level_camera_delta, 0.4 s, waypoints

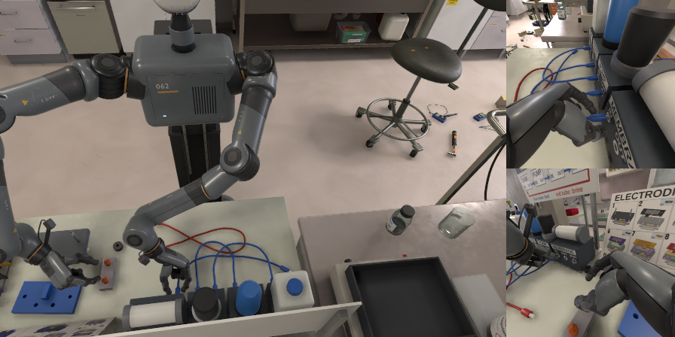R -420 984 368, 62 74 27, 39 1 -92, 19, tips 26 20 124, 26 72 125, 6 40 65, -13 38 59. L -177 1031 344, -2 80 -60, -92 -25 -30, 14, tips 26 -24 124, 25 -68 125, 6 -40 65, -13 -38 59. Base. Camera 1937, 5 78 62, 100 -6 0

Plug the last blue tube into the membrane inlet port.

R500500500500500500499t500500500i500500500m500500500r500500500 L499506510500500500499t500500500i500500500m500500500r500500501 B500500500
